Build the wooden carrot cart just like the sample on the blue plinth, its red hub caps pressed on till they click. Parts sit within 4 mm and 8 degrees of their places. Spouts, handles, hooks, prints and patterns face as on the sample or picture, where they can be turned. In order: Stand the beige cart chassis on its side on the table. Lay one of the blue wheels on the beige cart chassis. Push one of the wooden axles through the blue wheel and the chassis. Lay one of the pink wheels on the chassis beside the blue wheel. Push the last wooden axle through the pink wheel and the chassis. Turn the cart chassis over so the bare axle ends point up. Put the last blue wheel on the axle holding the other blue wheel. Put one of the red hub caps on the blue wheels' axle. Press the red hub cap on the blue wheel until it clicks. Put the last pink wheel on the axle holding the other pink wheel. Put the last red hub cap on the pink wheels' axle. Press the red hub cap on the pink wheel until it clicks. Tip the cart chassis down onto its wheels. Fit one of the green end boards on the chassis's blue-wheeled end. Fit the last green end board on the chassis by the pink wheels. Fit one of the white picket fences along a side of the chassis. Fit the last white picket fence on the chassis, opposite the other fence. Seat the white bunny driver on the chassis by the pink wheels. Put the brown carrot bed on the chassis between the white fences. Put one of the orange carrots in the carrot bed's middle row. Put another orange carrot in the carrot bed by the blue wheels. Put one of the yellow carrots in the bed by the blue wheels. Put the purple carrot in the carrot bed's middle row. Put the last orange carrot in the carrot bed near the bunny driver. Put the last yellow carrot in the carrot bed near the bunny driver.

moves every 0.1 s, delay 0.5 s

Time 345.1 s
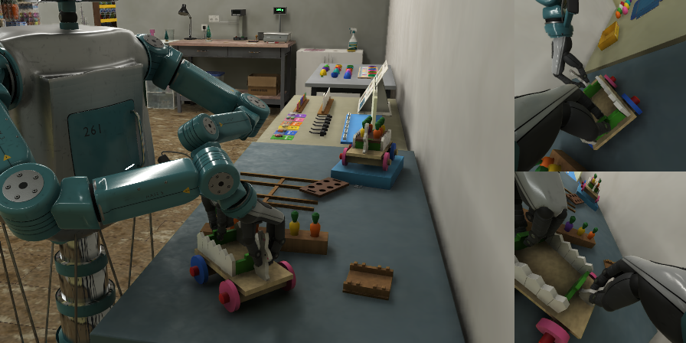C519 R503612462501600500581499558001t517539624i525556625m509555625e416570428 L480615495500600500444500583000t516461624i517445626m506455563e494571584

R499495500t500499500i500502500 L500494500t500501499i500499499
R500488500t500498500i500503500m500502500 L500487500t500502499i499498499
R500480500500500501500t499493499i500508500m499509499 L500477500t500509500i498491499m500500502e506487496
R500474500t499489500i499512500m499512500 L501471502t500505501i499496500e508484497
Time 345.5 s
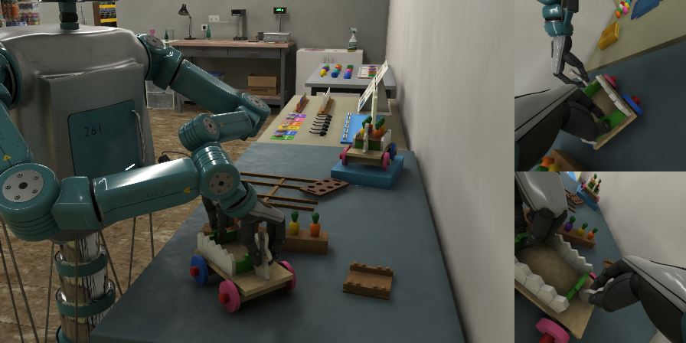C519 R503612462501600500581499558004t517536625i525556625m509555626e416570427 L480615495500600500444500583000t516463624i518444626m506455563e494571584

R500468500t499491500i499508500m498510500 L507474512500501500500t499507500i499493500m500501507e508483511
R499464498t499495500 L515483525500503500500t500510500i500491500m500501504
R496463492m498501500 L522494535500505500500t500511500i500489500
R491468483 L526504542500506500500m500500502
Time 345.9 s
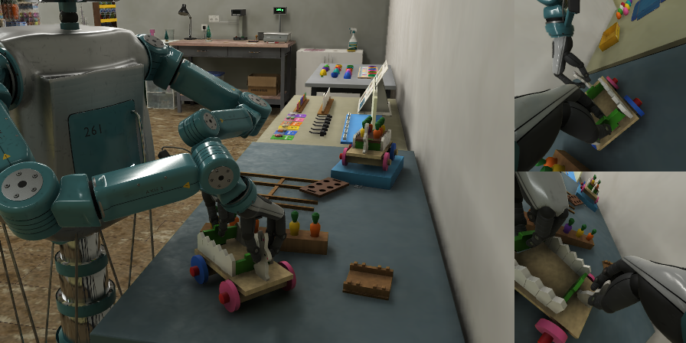C519 R503609462501600500581499558009t517534625i525559625m509558625e416569427 L480611495500600500444500583002t516465624i516441625m506455563e495570584

R484480470e484488482 L527508544501506500500m500500505
R479492460e476492479 L527509544501506501500m500500505
R476499456 L527509544500506501500
R476501456 L527509545500506500500
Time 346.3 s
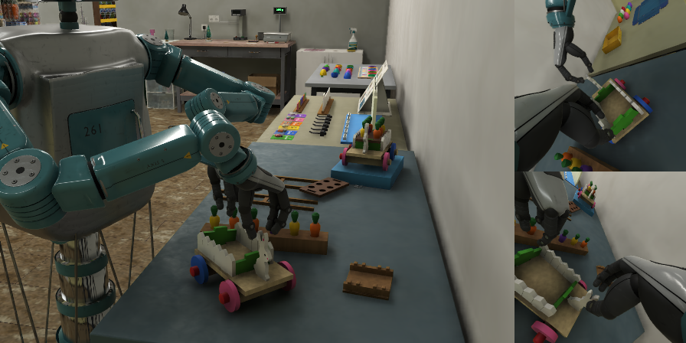C519 R502595461500600500581500558029t516525624i524569625m507570625e418564425 L484602502500600499446501584017t515476624i516431625m506457569e498563589

R476501456 L527509545500506500500
R477501458 L527509544500506500500
R483501468 L528509544500506500500
R490500480 L528509545500506500500
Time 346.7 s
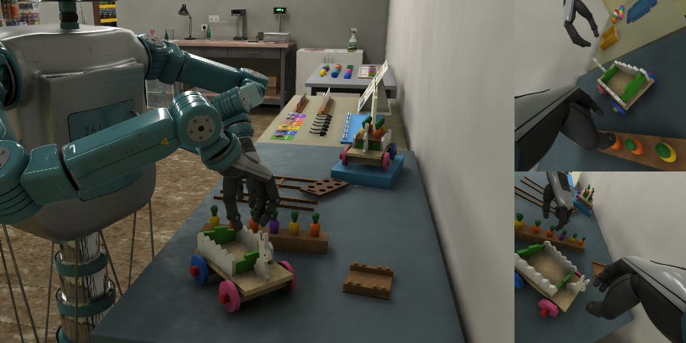C519 R494588445500600500581500558029t515525624i524569625m506569625e409559416 L497606523500600500455500589025t515481624i516425625m506457574e493555618

R496500492 L528509545500506500500
L527509545501507500500
R500500500 L527509544501507500500
L527509544500506500500
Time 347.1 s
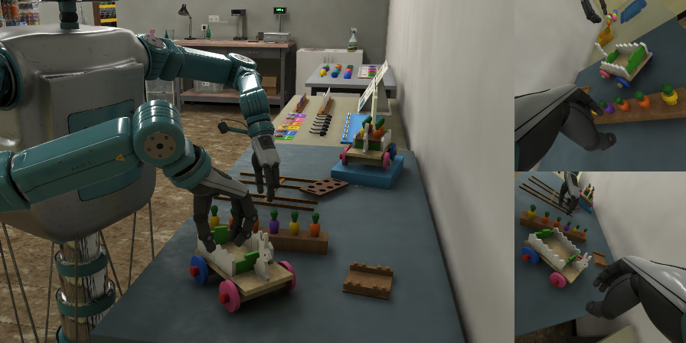C519 R486588430500600501581499558029t515525624i524569625m506569625e400558412 L506609540500600500462500593026t515482624i516425625m506457574e486549631

R500500500 L527509544500506500500
L527509545500507500500
L527509544500507499500
L527509544500507499500
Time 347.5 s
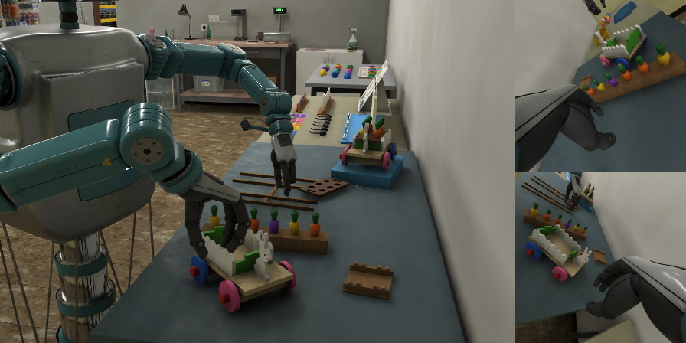C519 R484588426500600500581500558029t515525624i524569625m506569625e398558410 L518612559500600500471500596026t515482624i516425625m506457574e478542640

L527508543501507500500
L527509544501506500500e512508489
L528509545501506500500
L527508543501506499500
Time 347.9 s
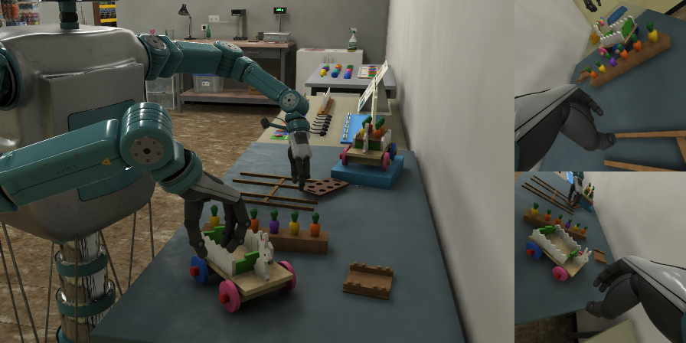C519 R484588426500600500581500558029t515525624i524569625m506569625e398558410 L531617580500600499480501598026t515482624i516425625m506457574e476541643

L519507531500504499500
L511504519500502500500
L505502509501501500500
hold
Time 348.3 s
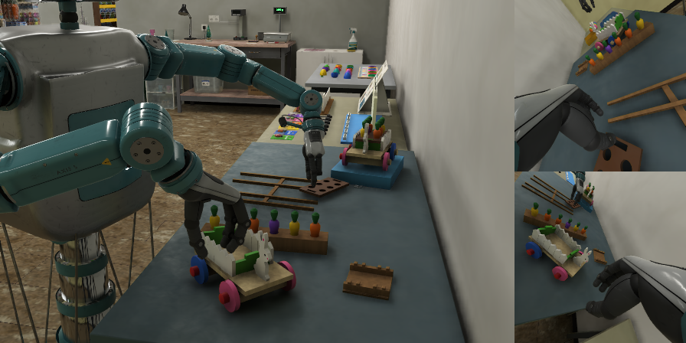C519 R484588426500600500581500558029t515525624i524569625m506569625e398558410 L540620597499600500488500599026t515482624i516425625m506457574e478544640

hold
hold
hold
hold
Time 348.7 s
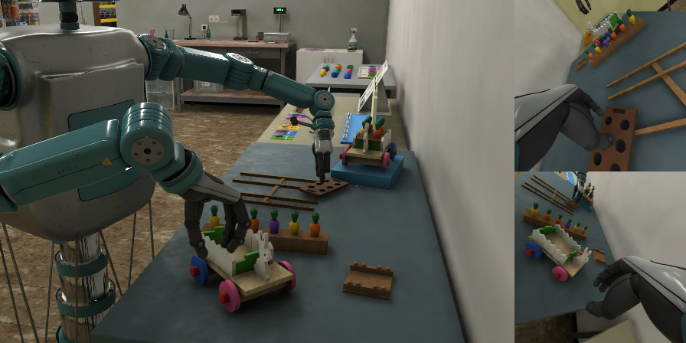C519 R484588426500600500581500558029t515525624i524569625m506569625e398558410 L547622609500600499494501600026t515482624i516425625m506457574e484549633

hold
L501507501
L501514501
L500518501
L500518501
L500514501
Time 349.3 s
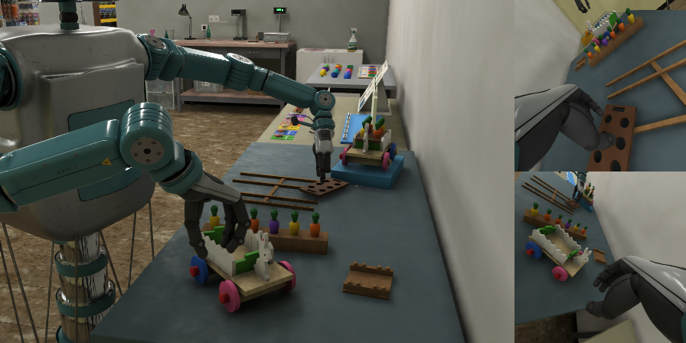C519 R484588426500600500581500558029t515525624i524569625m506569625e398558410 L547622609500600500494500600026t515482624i516425625m506457574e484549633

L500508500
L500503500
hold
hold
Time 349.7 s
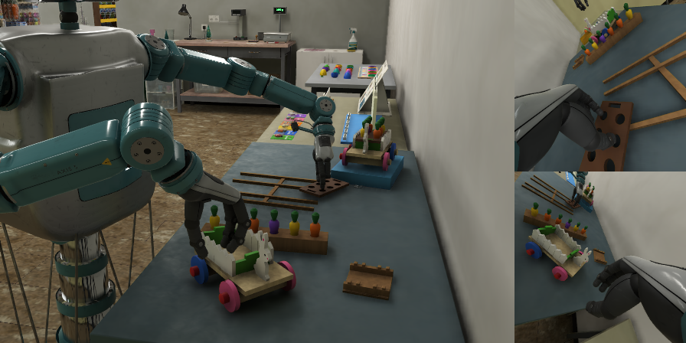C519 R484588426500600500581500558029t515525624i524569625m506569625e398558410 L548628609500600500494500600026t515482624i516425625m506457574e485552631

Lt500495500i500505500
hold
Lt500495500i500505500
Lt500496500i500505500
Lt500496500i500505500
Lt500499500i500502500
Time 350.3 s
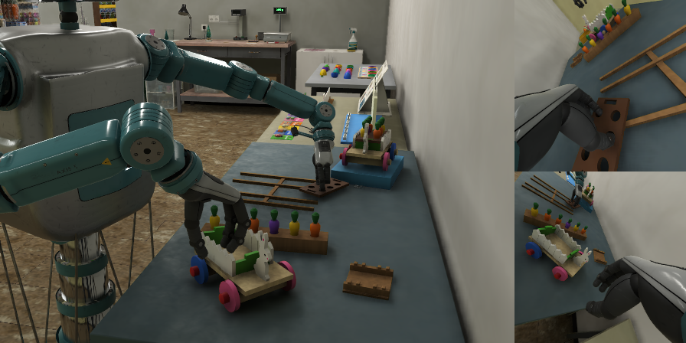C519 R484588426500600500581500558029t515525624i524569625m506569625e398558410 L548631609500600500494500600026t515482624i516425625m506457574e486554629

Lt500496499i500505499m500500499
Lt500491498i501509498m500500497
Lt500490498
Lt501489498i501511497m500500497
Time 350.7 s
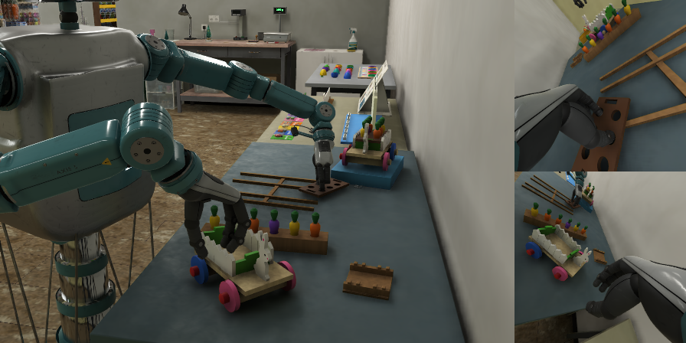C519 R484588426500600500581500558029t515525624i524569625m506569625e398558410 L548631609500600500494500600018t515476624i516430626m506457574e486554629

Lm500500497
Lm500500497
Lm500500497
hold
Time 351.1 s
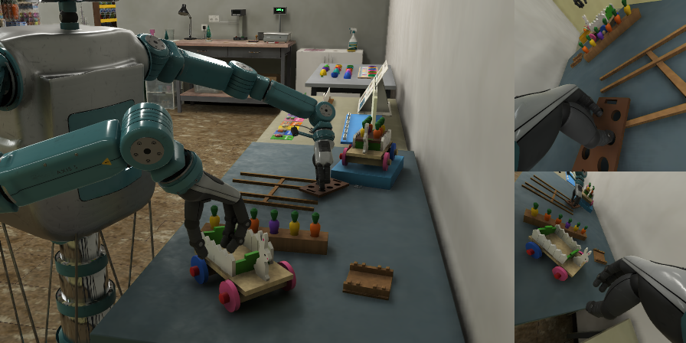C519 R484588426500600500581500558029t515525624i524569625m506569625e398558410 L548631609500600500494500600016t515475624i516432626m506456572e486554629

Lm500500497
hold
L499500500m500500497
hold
hold
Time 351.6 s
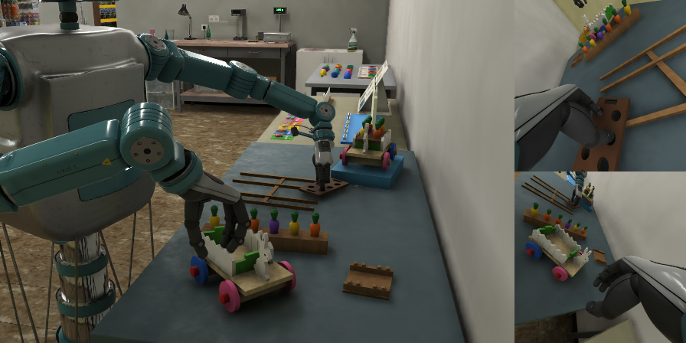C519 R484588426500600500581500558029t515525624i524569625m506569625e398558410 L548631609500600500494500600015t515475624i515433625m507456567e486554629

Lm500499499
hold
L500499500
L500492500
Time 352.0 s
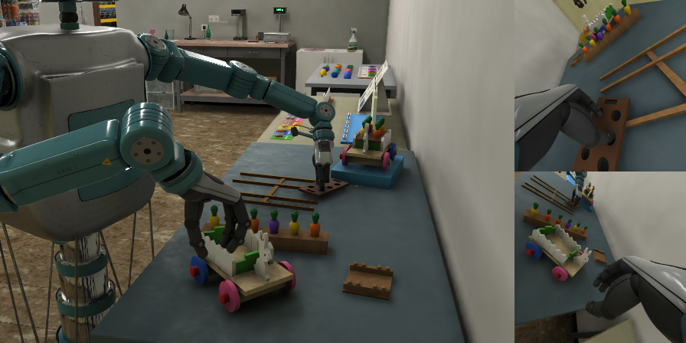C519 R484588426500600500581500558029t515525624i524569625m506569625e398558410 L547631609500600500494500600015t515475624i515433625m507456564e486554629

L499484498
L495475491500504500500
L490468482500508500500
L485465471500512500500
L481466463500515500500
L479468459500517501500
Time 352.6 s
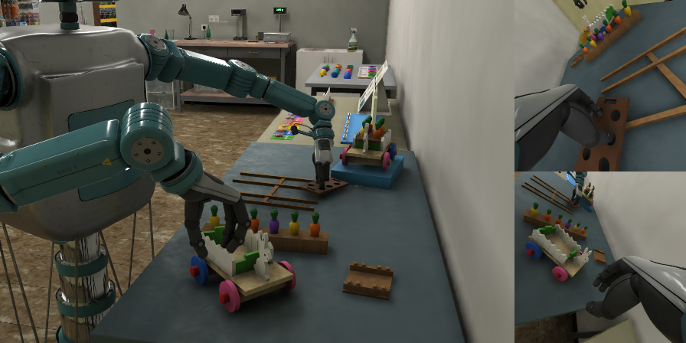C519 R484588426500600500581500558029t515525624i524569625m506569625e398558410 L547629609500600500494500600016t515475624i515433625m507455563e486553630

L478470458500518501500e502491499
L477477455499519500500e507493494
L476484453499519500500
L475492451500520501500
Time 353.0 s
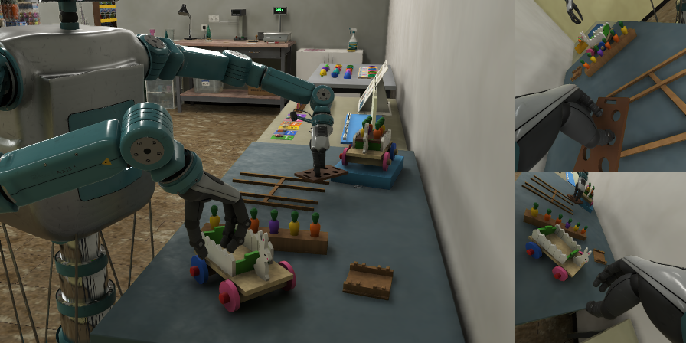C519 R484588426500600500581500558029t515525624i524569625m506569625e398558410 L542614598501600500510500600016t515475624i515433625m507455563e482545636

L475497450500521501500
L474500449500521501500t500489498
L474501450499520500500
L474500450499520500500e518507469
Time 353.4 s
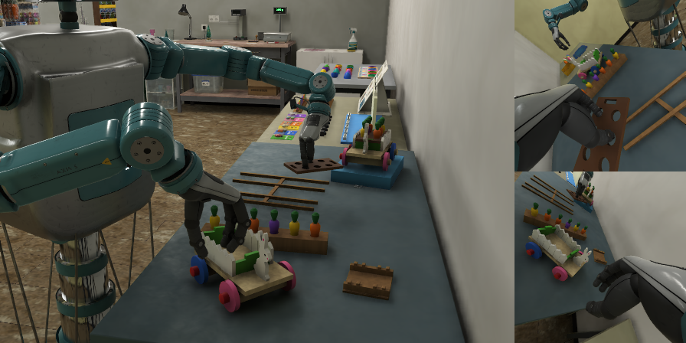C519 R484588426500600500581500558029t515525624i524569625m506569625e398557410 L533604581501600500533500594016t515475624i515433625m507455563e483542636

L474500450500521500500e519506463
L474500450500521500500e518506459
L474500450500520500500
L474500450499520500500
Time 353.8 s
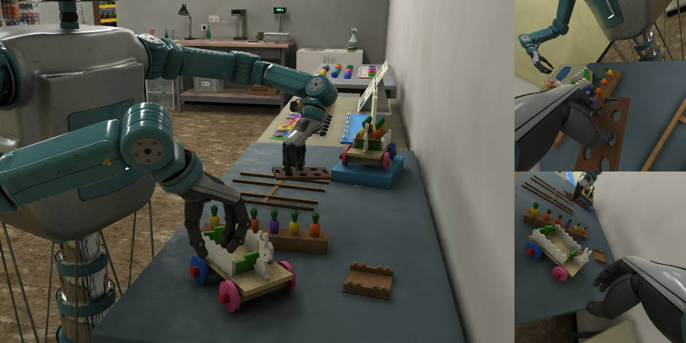C519 R484588426500600500581500558029t515525624i524569625m506569625e398557410 L523603560500600501559500580016t515475624i515433625m507455563e490545627

L475500450499521500500
L475500450500520500500
L474499450500520500500e504501441
L474499450500520500500e499499440
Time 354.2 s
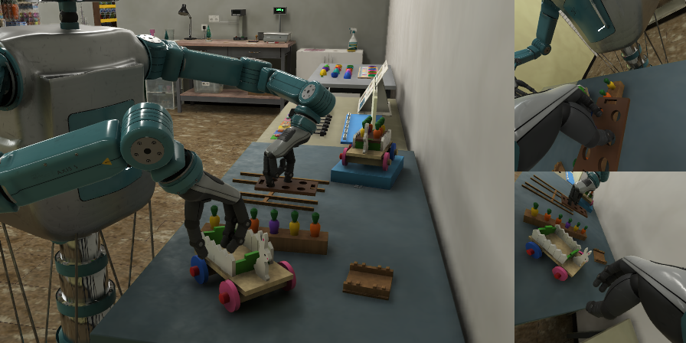C519 R484588426500600500581500558029t515525624i524569625m506569625e398558410 L512603539500600500581500559016t515475625i515433625m507455563e497548612

L474499450500521500500e494497436
L474500450500521500500
L475500451499520500500
L479505460499516500500
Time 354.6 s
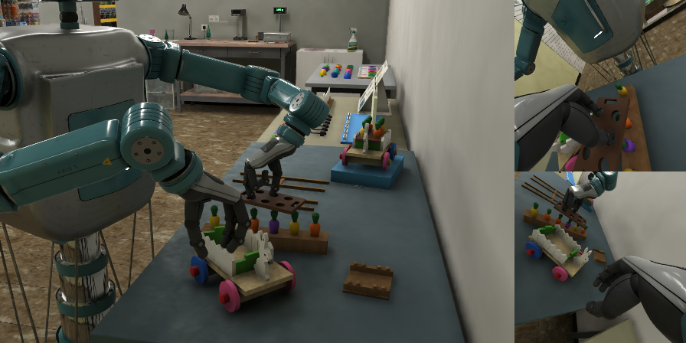C519 R484588426500600500581500558029t515525624i524569625m506569625e398557410 L500603515500600500596500529016t515475625i515433625m507455563e502552584

L485509472500511499500
L492510486500506499500
L497507495
L500504499
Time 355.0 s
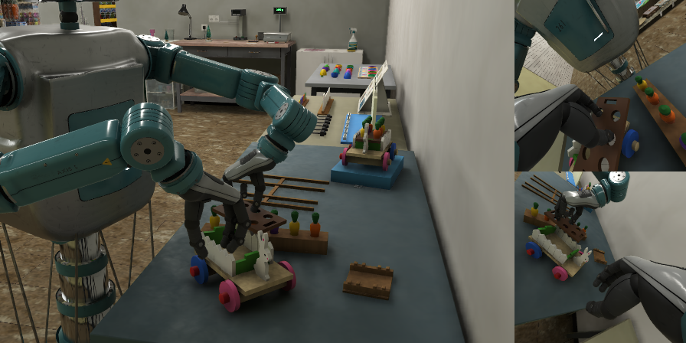C519 R484588426500600500581500558029t515525624i524569625m506569625e398558410 L491603496500600500600500502016t515475625i515433625m507455563e500551564

hold
hold
hold
hold
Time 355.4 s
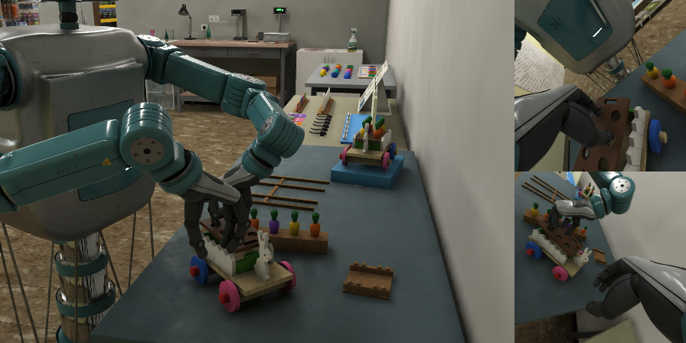C519 R484588426500600500581500558029t515525624i524569625m506569625e398558410 L486607486500600500599500488016t515475625i515433625m507455563e492551546

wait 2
L501500502498500500500
L501499503497499499500
L501499503
L500500501499500500500
hold
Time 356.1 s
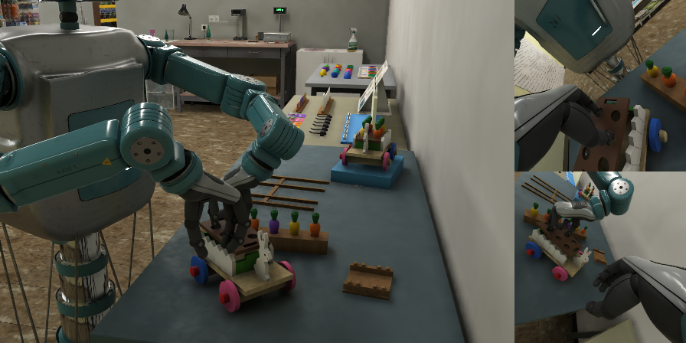C519 R484588426500600500581500558029t515525624i524569625m506569625e398558410 L486607486500600500599500488016t515475625i515433625m507455563e492552546

hold
hold
hold
hold
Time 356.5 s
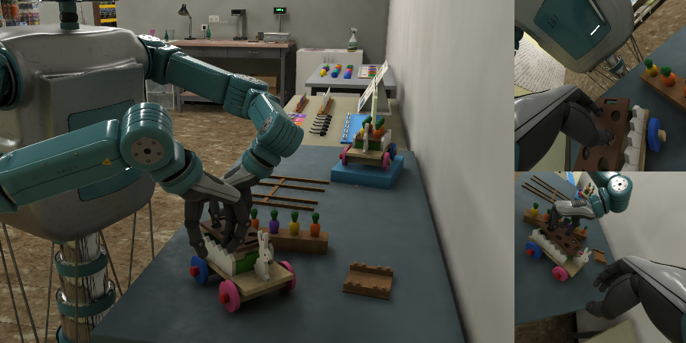C519 R484588427500600500581500558029t515525624i524569625m506569625e398558410 L486607487501600497599499489016t515475625i515433625m507455563e494552549

L500501500
L500503500500500499500
L500506500
L500507500
L500509500
L500511500
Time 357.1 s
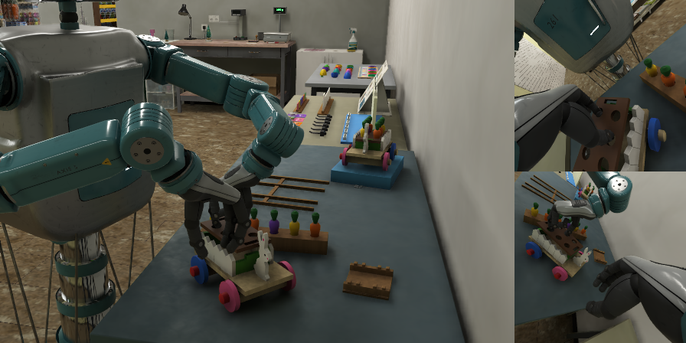C519 R484588426500600500581500558029t515525624i524569625m506569625e398558410 L486607487501600497599499489016t515475625i515433625m507455563e493552549

L500510500
L500507500
hold
L500506500
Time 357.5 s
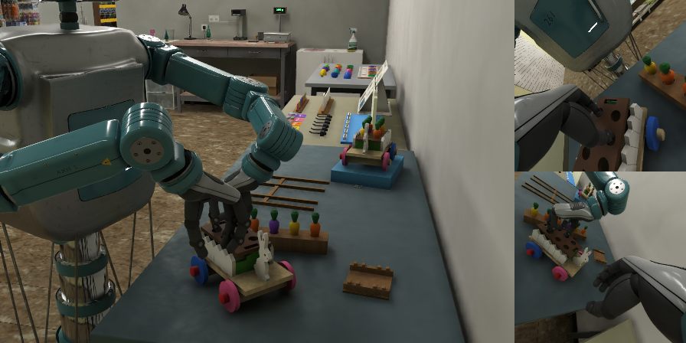C519 R484588426500600500581500558029t515525624i524569625m506569625e398558410 L486610487502600497599498489016t515475625i515433625m507455563e493554549

Lt501488497i502508499
hold
hold
hold
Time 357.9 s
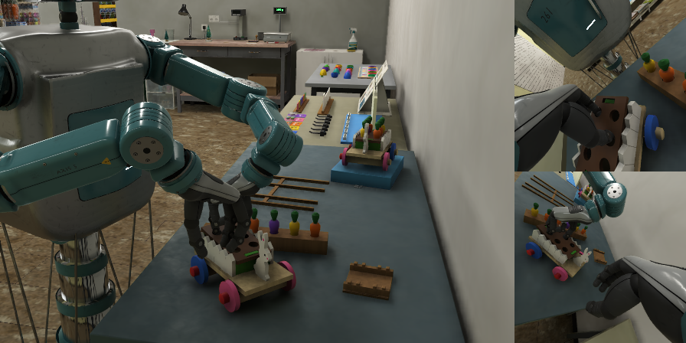C519 R484588427500600500581500558029t515525624i524569625m506569625e398558410 L486612487502600497599498489016t515475625i515434625m507455563e492554548

R500500500
hold
hold
L500499500
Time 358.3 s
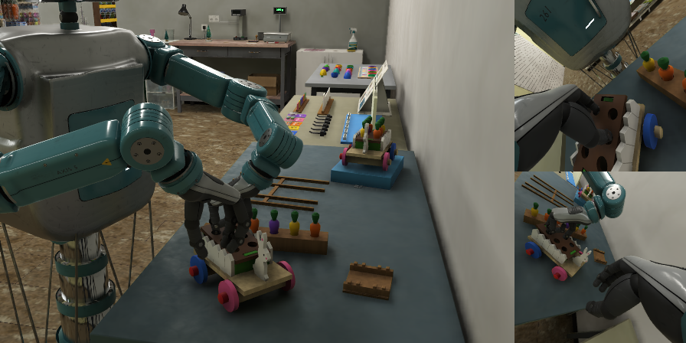C519 R484588426500600500581500558029t515525624i524569625m506569625e398558410 L486613487502600497599498489013t515473624i516433625m507455563e492555548

L500496500
L500492500
L500489500e503492501
L500491500
L500494500
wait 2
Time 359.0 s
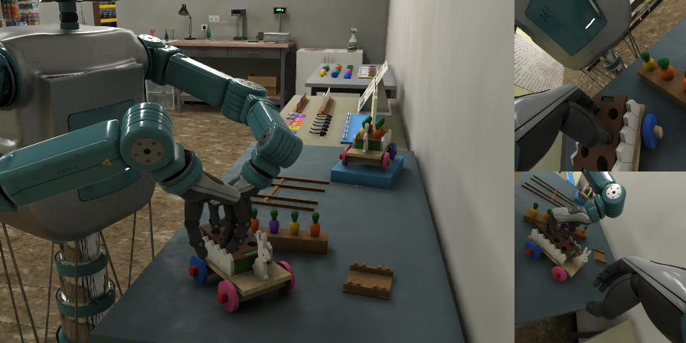C519 R484588426500600500581500558029t515525624i524569625m506569625e398558410 L486612487502600497599498489013t515473624i516434626m507455563e493554549

hold
hold
hold
hold
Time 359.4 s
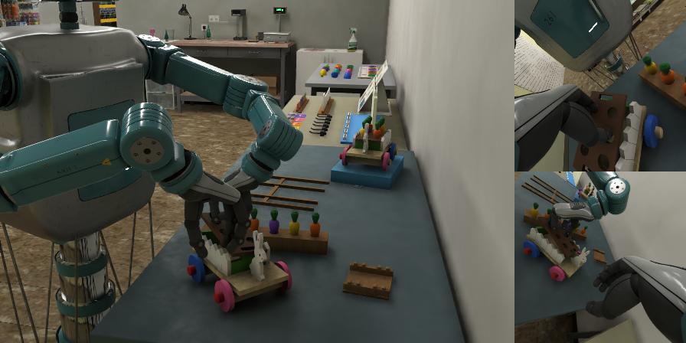C519 R484588426500600500581500558029t515525624i524569625m506569625e398558410 L486609487502600497599498489009t515470623i516436625m507455563e493552549

hold
L499500500500500498500
L499501500499500496500
L499501500499500494500
L498501500498499492500t502494498i500506498
L498502501498499492500
L499502501498499492500
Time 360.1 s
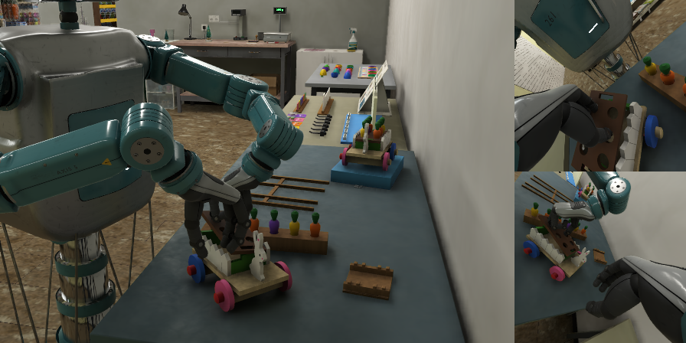C519 R484588426500600500581500558029t515525624i524569625m506569625e398558410 L486609487503600497599497489009t515470623i517436625m507455563e493552549

L499501500498499492500
L498501500498499492500
L498501500498499492500
L498501500498499492500
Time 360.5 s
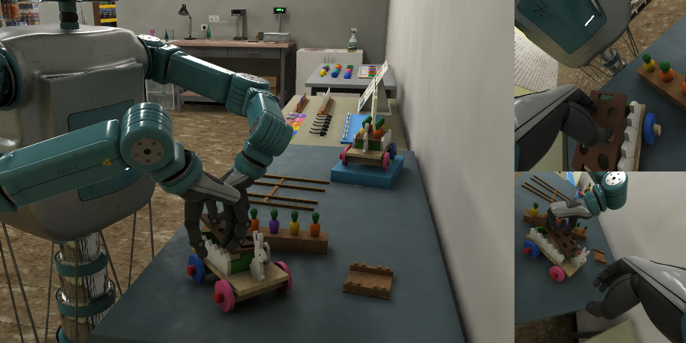C519 R484588426500600500581500558029t515525624i524569625m506569625e398558410 L486609487513599495599486490009t516470623i516437624m507455563e495552552

L499501500499500494500
L500501500500500497500
hold
L500500500500500499500
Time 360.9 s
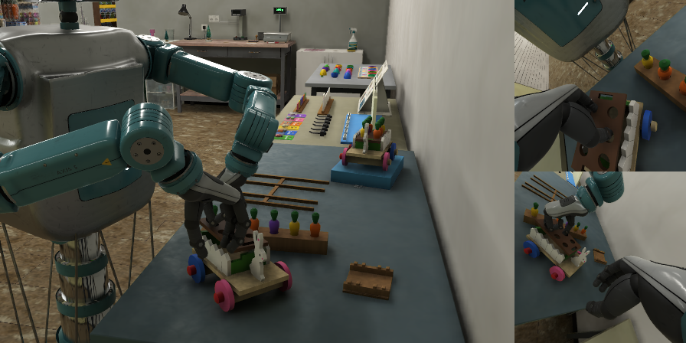C519 R484588426500600500581500558029t515525624i524569625m506569625e398558410 L486610487523597493597476491009t516470623i516437624m507455563e496551554

hold
hold
hold
hold
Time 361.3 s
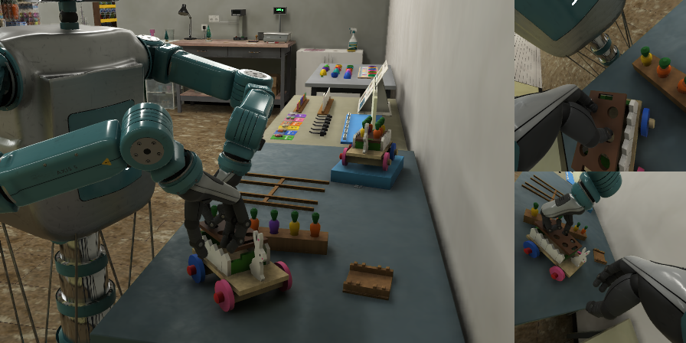C519 R484588426500600500581500558029t515525624i524569625m506569625e398558410 L486610487531595492595469492009t516470623i516437624m507455563e497550554

hold
L500502501501501500500
L500503501501502500500
L500505500501502500500
L500507500501501500500
L500510500e499500497
L500511500e499501498
